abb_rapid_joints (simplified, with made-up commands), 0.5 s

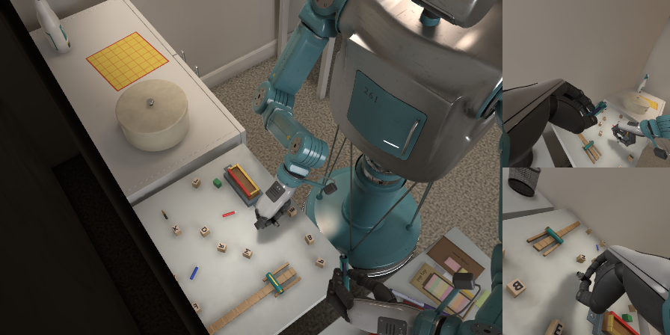R joints 43 8 -53 109 -1 -103 58, 490 -31 50, 2 0 -100, 99 -11 2, 0, tips 17 35 106, 19 57 108, 6 44 65. L joints 64 38 -15 77 103 -87 12, 558 215 301, -34 -76 -56, -88 47 -11, 8, tips 17 -36 124, 25 -59 125, 8 -59 125. Torso joints 252. Base. Camera 833 294 1020, -36 -41 -84, -73 68 -2
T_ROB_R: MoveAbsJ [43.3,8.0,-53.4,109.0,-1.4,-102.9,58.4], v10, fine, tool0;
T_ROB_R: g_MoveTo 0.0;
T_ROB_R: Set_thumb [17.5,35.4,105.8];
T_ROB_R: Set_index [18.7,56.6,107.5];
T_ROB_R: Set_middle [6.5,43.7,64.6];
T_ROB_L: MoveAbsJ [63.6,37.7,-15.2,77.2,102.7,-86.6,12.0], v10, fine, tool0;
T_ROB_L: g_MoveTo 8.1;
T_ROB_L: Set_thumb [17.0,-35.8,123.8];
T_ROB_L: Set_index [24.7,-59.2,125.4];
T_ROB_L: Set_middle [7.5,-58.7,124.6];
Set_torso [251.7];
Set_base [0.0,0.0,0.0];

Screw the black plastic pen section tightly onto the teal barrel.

T_ROB_R: MoveAbsJ [55.0,17.0,-47.9,115.5,21.7,-92.6,36.5], v200, fine, tool0;
T_ROB_R: Set_thumb [18.4,41.1,103.6];
T_ROB_R: Set_index [19.2,51.9,105.3];
T_ROB_R: Set_middle [6.5,44.2,63.7];
T_ROB_L: MoveAbsJ [61.9,37.5,-21.3,91.3,96.5,-81.1,47.6], v150, fine, tool0;
T_ROB_L: g_MoveTo 0.0;
T_ROB_L: Set_thumb [20.5,-63.8,110.8];
T_ROB_L: Set_index [21.2,-44.1,119.4];
T_ROB_L: Set_middle [5.7,-45.2,117.7];
